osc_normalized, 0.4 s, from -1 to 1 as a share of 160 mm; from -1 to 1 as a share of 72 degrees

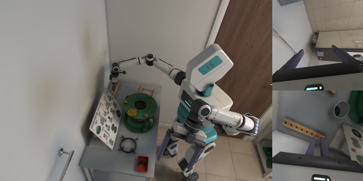R 466 -637 131, 11 -4 -99, 37 93 1, 20. L 551 341 618, 49 28 -83, -76 60 -24, 128. Base. Camera 878 569 1398, -33 -62 -71, -90 44 4

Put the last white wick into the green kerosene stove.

[0.026, -0.039, -0.256, -0.003, -0.005, -0.023, 0.69, 0.000, 0.000, 0.000, 0.000, 0.000, 0.000, -1.00, 0.000, 0.000, 0.000]
